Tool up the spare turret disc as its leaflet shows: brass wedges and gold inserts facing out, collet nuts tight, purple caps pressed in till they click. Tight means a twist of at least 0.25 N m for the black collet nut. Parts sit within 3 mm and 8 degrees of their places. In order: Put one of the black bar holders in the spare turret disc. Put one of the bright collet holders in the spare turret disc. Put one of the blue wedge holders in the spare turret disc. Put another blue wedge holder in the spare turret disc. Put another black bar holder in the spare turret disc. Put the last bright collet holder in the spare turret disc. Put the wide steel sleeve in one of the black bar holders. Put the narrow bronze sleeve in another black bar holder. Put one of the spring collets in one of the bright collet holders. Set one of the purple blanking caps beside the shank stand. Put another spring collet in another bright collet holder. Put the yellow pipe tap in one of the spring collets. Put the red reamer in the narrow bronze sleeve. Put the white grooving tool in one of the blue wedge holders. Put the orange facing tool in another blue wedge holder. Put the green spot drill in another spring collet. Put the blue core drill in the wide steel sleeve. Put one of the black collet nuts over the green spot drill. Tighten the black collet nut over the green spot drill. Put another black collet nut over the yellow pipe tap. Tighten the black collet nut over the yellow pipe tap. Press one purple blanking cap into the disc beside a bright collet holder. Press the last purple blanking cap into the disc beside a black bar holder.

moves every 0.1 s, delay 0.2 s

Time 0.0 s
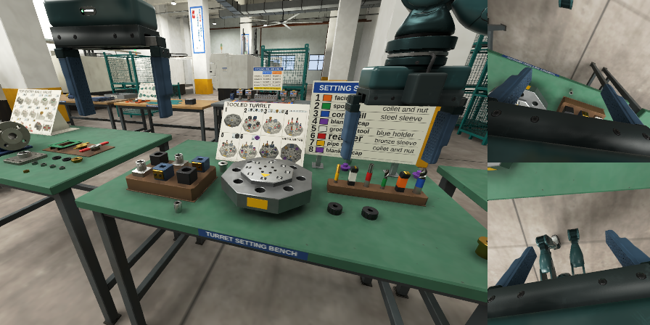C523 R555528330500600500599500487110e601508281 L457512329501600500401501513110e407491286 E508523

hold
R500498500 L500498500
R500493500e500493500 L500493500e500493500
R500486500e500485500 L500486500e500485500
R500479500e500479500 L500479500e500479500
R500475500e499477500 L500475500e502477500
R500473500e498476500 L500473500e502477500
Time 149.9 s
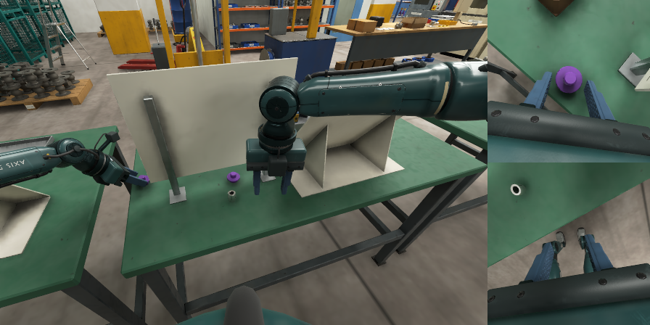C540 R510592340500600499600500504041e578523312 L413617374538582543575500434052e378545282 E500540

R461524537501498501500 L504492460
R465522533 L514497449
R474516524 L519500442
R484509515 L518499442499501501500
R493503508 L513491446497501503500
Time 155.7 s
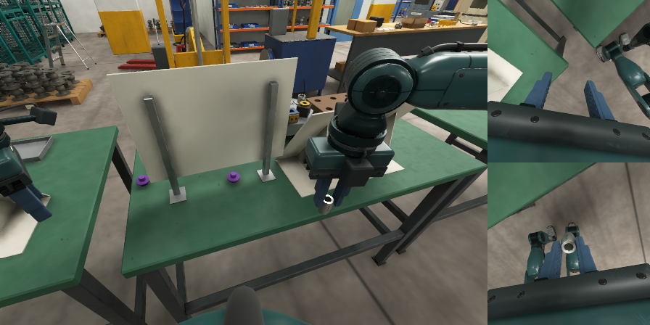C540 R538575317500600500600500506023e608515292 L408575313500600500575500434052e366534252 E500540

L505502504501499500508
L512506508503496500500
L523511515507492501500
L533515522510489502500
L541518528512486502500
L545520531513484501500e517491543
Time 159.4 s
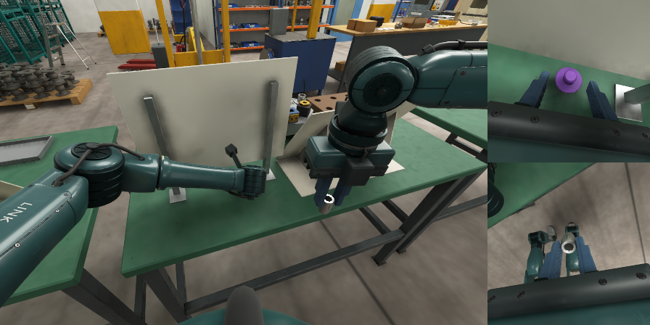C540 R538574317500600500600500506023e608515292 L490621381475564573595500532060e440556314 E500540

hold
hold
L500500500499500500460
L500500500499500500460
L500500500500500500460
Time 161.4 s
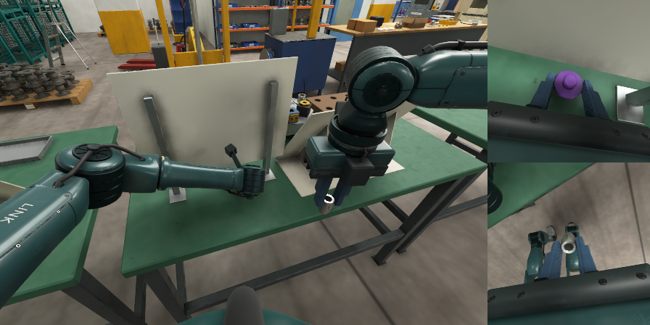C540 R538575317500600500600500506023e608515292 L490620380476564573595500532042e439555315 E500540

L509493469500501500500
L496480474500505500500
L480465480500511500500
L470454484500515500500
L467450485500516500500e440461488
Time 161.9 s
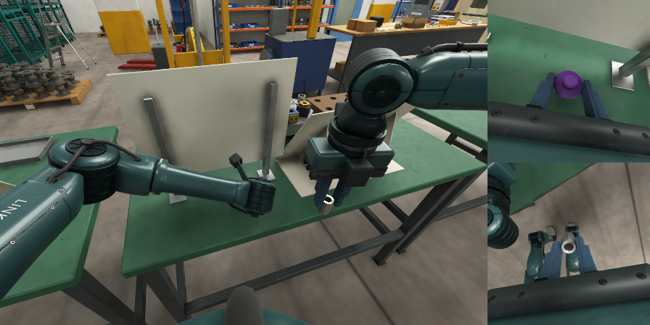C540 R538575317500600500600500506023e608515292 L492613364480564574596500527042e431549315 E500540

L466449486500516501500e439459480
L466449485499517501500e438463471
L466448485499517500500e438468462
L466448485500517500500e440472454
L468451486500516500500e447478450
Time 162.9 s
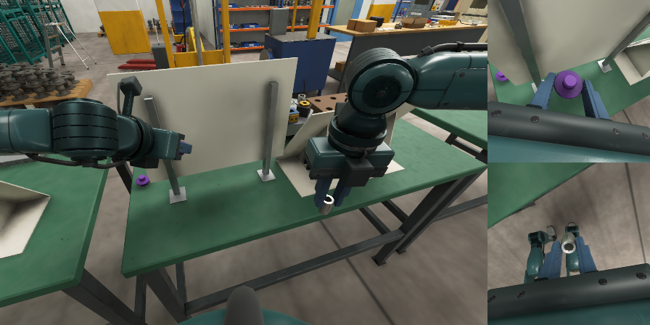C540 R538575317500600500600500506023e609515292 L461566349521564574596500473042e380524281 E500540

hold
L500500500
E500498
E500483
E500461
E500443
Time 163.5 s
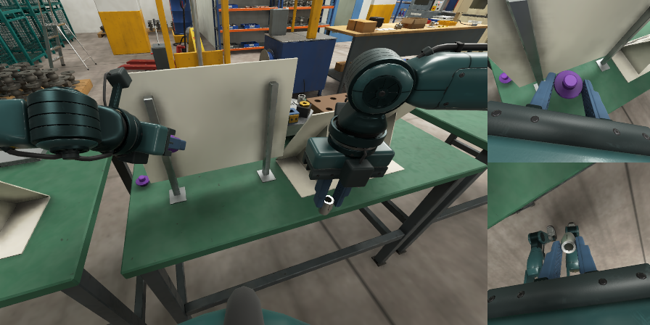C539 R538575317500600500600500506023e608515292 L460565349522564573596500471042e379524280 E500539

E500445
hold
hold
hold
hold
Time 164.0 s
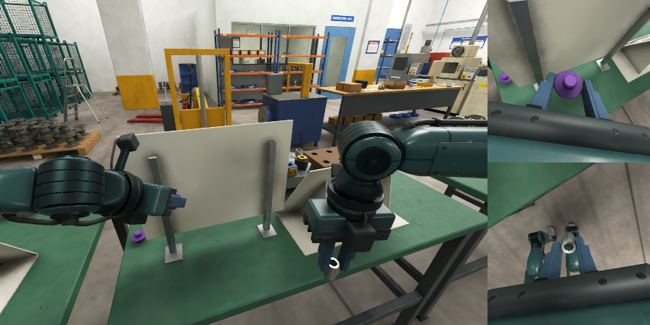C526 R538579314500600500600500506023e609519290 L460569347522564573596500471042e379528278 E500526

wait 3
B498501502
B493505511
B484512524
B474519539
B465524551
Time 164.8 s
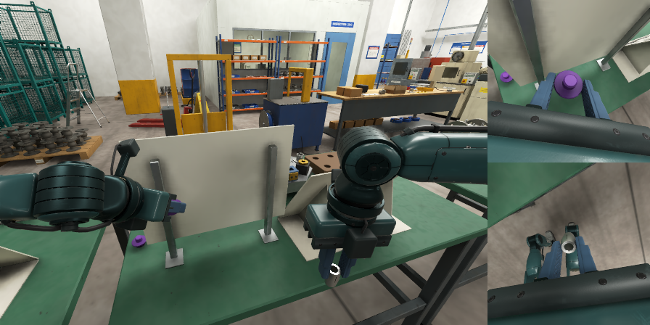C526 R538579314500600500600500506023e606519289 L460569347522565573596500471042e377528275 E500526

B459528561
B454531567
B453532569
B453531568
B457528564
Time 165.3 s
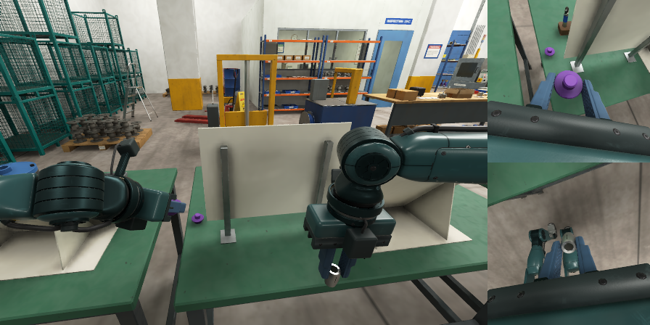C526 R538579314500600500600500506023e605519290 L460569347522564573596500471042e376528273 E500526

B462525557
B469521547
B478516534
B488509519
B497503507
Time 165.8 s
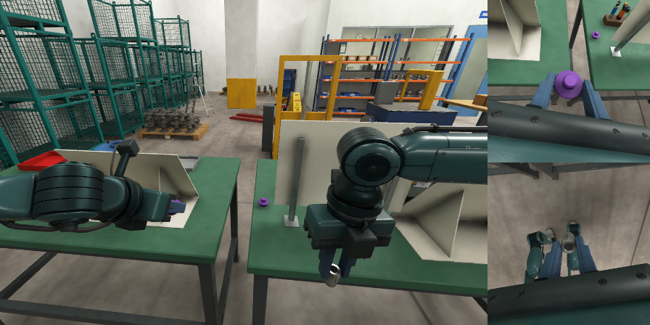C526 R538579315501600500600499506023e607519290 L460569347522564573596500471042e378528277 E500526

B503502506
B506505512
B509509521
B511513529
B514516536
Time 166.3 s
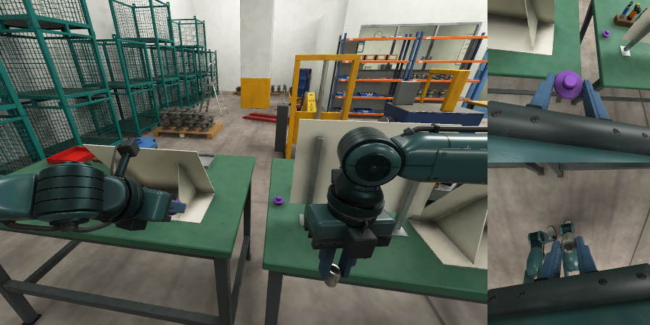C526 R538579314500600500600500506023e607519291 L460569347522564573596500471042e378528278 E500526

B517519542
B520521548
B522524555
B524527561
B526530566
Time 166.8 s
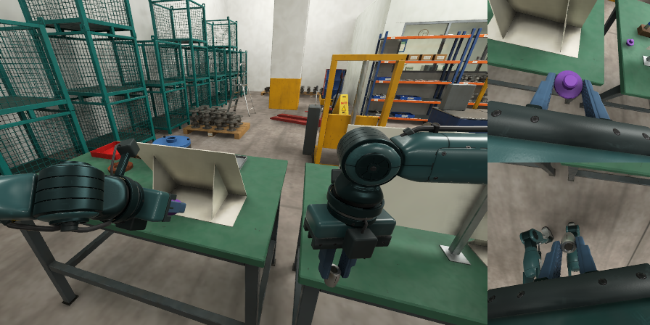C526 R538579314500600500600500506023e606519293 L460569347522564573596500471042e376528277 E500526

B528531570
B529533574
B531535578
B532537581
B532538584
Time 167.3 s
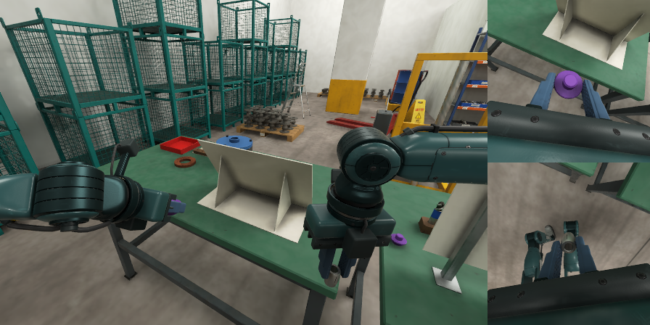C526 R538579314500600500600500506023e604519294 L460569347522564573596500471042e375528276 E500526

B533538585
B533538586
B534539586
B533539586
B533538585
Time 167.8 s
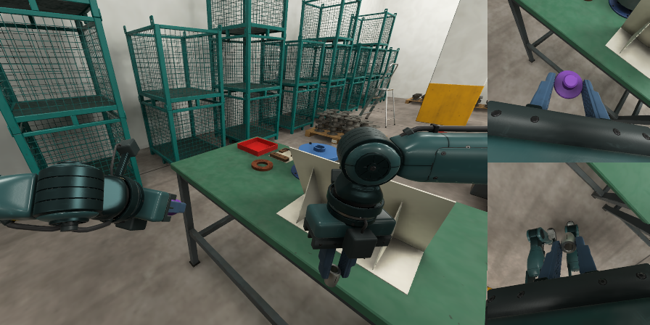C526 R538579314500600500600500506023e604519295 L460569347522564573596500471042e375528276 E500526

B532537583
B532536581
B531535578
B529534575
B528532570
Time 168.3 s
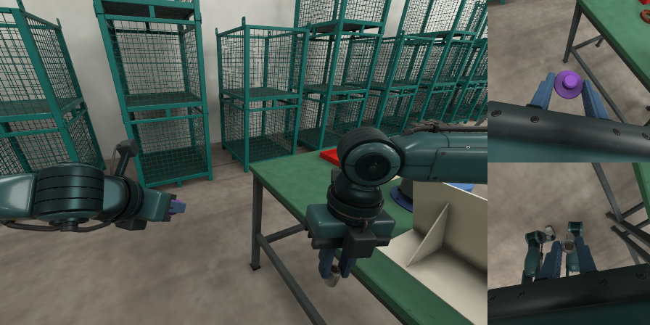C526 R538579314500600500600500506023e605519294 L460569347522564573596500471042e376528276 E500526

B526529566
B524526560
B522524555
B520521548
B517518542
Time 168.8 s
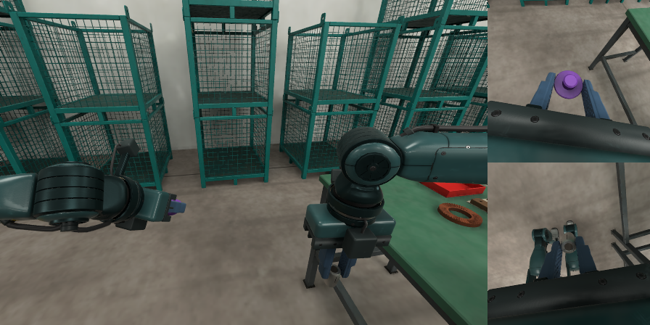C526 R538579314500600500600500506023e606519293 L460569347522564573596500471042e377528277 E500526

B514515535
B511512528
B508509521
B506506513
B503502506
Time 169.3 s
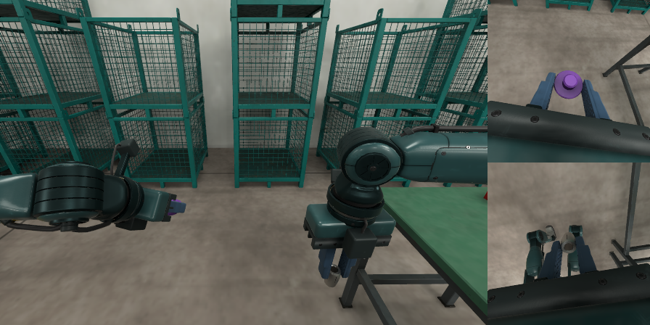C526 R538579314500600500600500506023e608519290 L460569347522564573596500471042e378528278 E500526

hold
hold
hold
hold
hold
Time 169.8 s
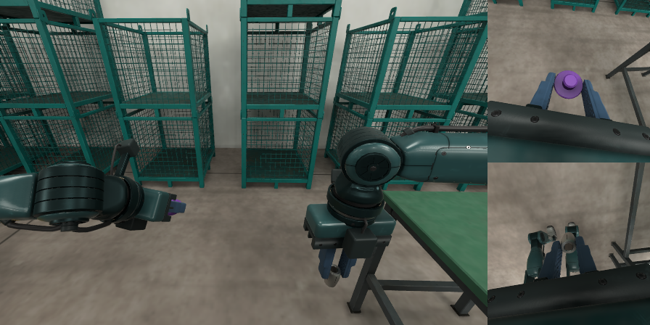C526 R538579314500600500600500506023e608519290 L460569347522564573596500471042e379528278 E500526

B502500500
B506500500
B512499500
B518499500
B523499500
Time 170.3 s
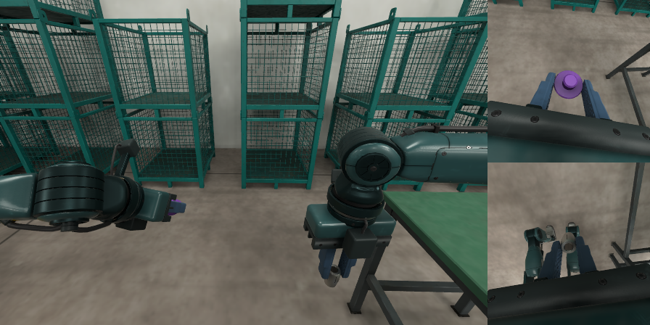C526 R538579315500600500600500506023e609519291 L460569347522564573596500471042e379528280 E500526

B527499499
B532499499
B537499500
B541498500
B545498499
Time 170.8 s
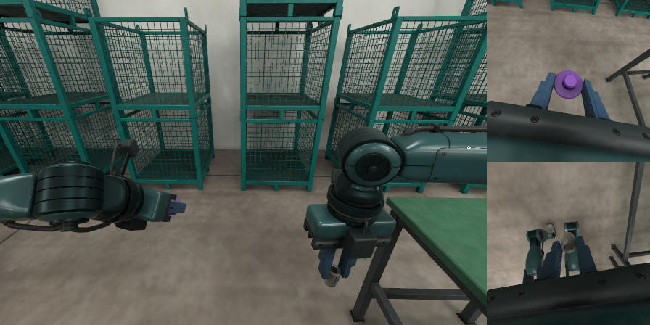C526 R538579315500600500600500506023e608519292 L460569347522564573596500471042e379528281 E500526

B549498499
B554498499
B557498500
B561498500
B564497499
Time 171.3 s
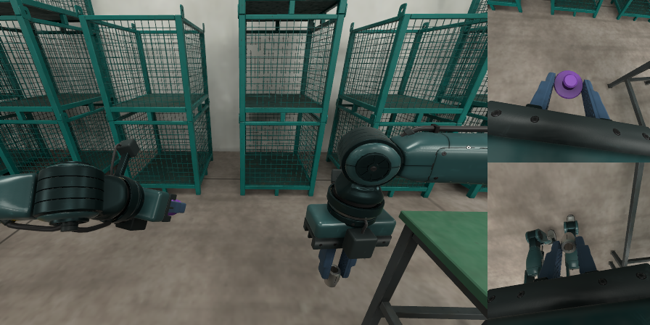C526 R538579314500600500600500506023e609519293 L460569347522564573596500471042e379528282 E500526

B566497499
B568497499
B571497499
B573497499
B575497499
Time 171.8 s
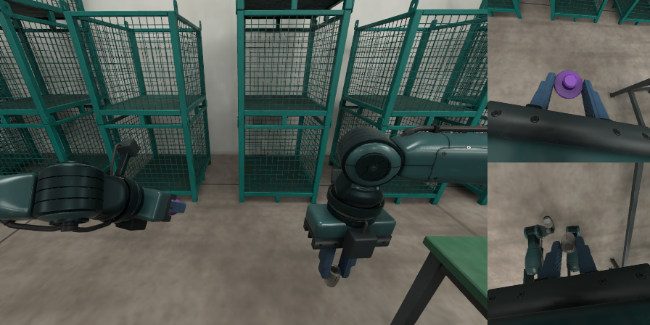C526 R538579314500600500600500506023e609519293 L460569347522564573596500471042e379528282 E500526

B576497499
B576497499
B576497499
B577497499
B577497499
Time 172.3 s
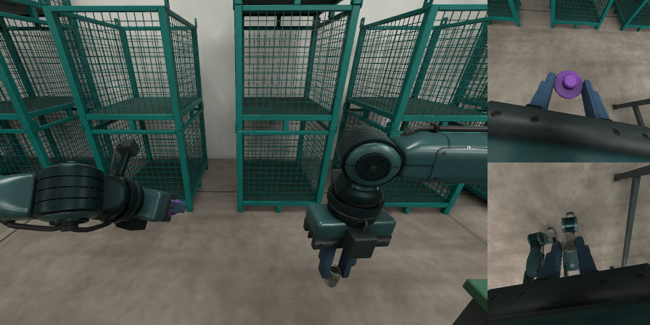C526 R538579314500600500600500506023e609519293 L460569347522564573596500471042e379528282 E500526

B576497499
B575497499
B574497499
B572497499
B570498500
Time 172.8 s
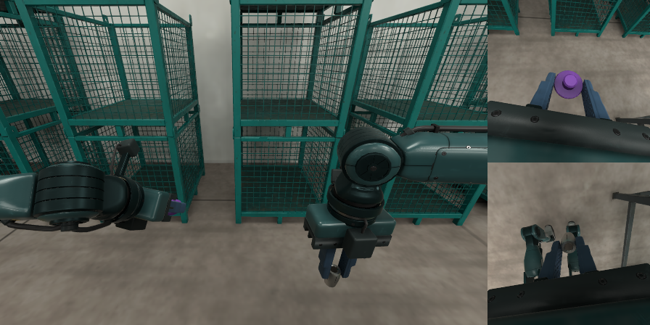C526 R538579314500600500600500506023e609519293 L460569347522564573596500471042e379528282 E500526

B567498500
B565498499
B562497499
B559497499
B555498499
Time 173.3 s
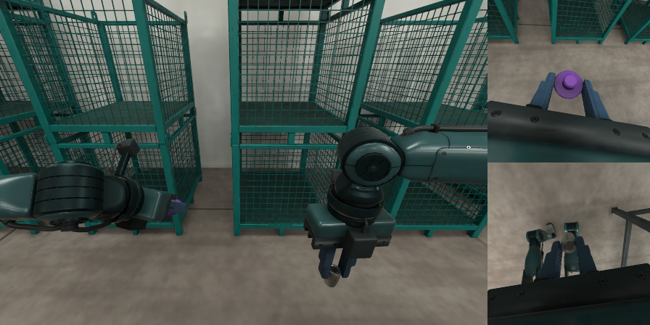C526 R538579314500600500600500506023e609519293 L460569347522564573596500471042e379528282 E500526

B551498499
B547498500
B543498500
B539499500
B535499499
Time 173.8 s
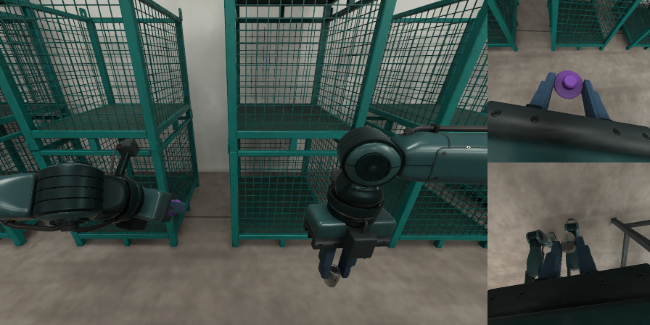C526 R538579314500600500600500506023e609519291 L460569347522564573596500471042e379528280 E500526

B530499499
B524499500
B519499500
B514499500
B509500500
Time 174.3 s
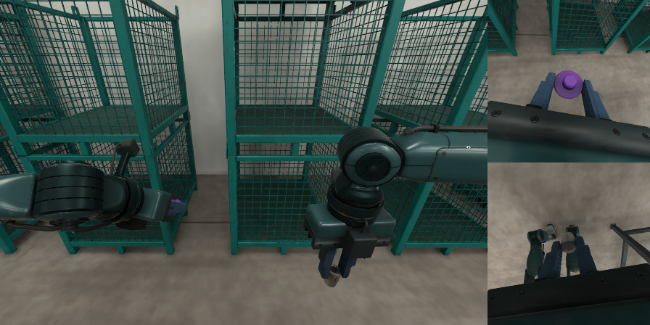C526 R538579314500600500600500506023e608519290 L460569347522564573596500471042e379528279 E500526

hold
hold
hold
hold
hold
